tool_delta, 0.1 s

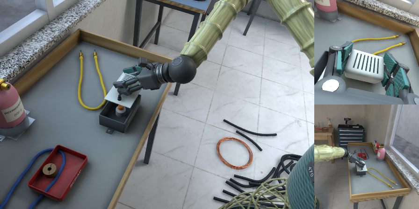R -33 616 667, -78 56 28, 33 -1 94, 70. Camera 750, 10 73 67, 99 -14 0

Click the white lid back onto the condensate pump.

R493463504500500500490
